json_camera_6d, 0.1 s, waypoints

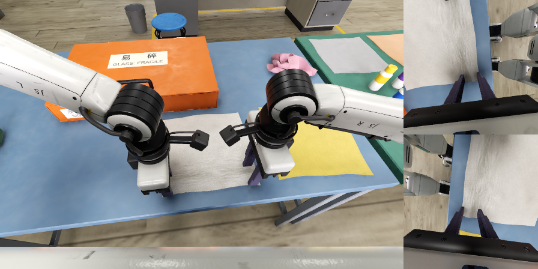R 125 96 480, 0 58 82, -13 -81 57, 41. L -86 119 464, 0 57 82, 13 81 -57, 38. Base. Head 0 55. Camera 461, 0 -57 -82
{"right": {"position": [0.125, 0.096, 0.480], "rotation": [-0.992, 0.102, -0.077, -0.127, -0.811, 0.572], "gripper": 0.041}, "left": {"position": [-0.086, 0.119, 0.464], "rotation": [0.992, -0.106, 0.070, 0.127, 0.813, -0.568], "gripper": 0.038}, "base": [0.000, 0.000, 0.000], "head": [-0.001, 0.959]}

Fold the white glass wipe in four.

{"right": {"position": [0.125, 0.098, 0.482], "rotation": [-0.992, 0.093, -0.088, -0.127, -0.810, 0.572], "gripper": 0.033}, "left": {"position": [-0.086, 0.121, 0.466], "rotation": [0.992, -0.106, 0.070, 0.127, 0.812, -0.569], "gripper": 0.035}, "base": [0.000, 0.000, 0.000], "head": [0.000, 0.959]}
